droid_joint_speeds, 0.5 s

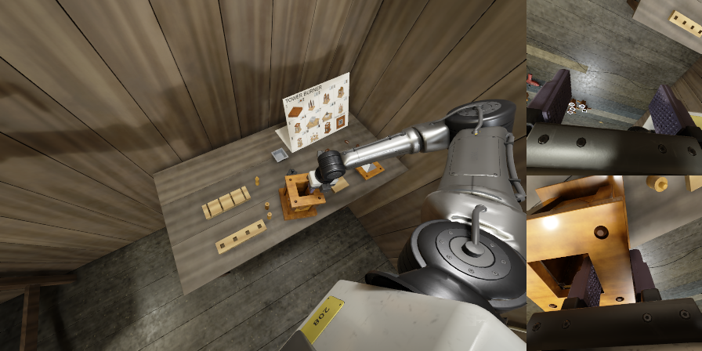R joints 64 83 -106 129 58 -61 87, 286 -390 987, 0 0 -100, -53 -85 0, 36. L joints 160 68 -127 114 124 -108 44, 352 380 1466, 0 0 -100, 0 -100 0, 94. Torso joints 517. Base. Head -40 63. Camera 208 -41 1646, 35 -29 -89, -65 -76 0

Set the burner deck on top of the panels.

[0.06, -0.04, -0.13, -0.05, -0.04, 0.06, 0.03, 0.72, 0.00, 0.00, 0.00, 0.00, 0.00, 0.00, 0.00, 0.00, 0.000, 0.000, 0.000, 0.000, 0.00, 0.00]
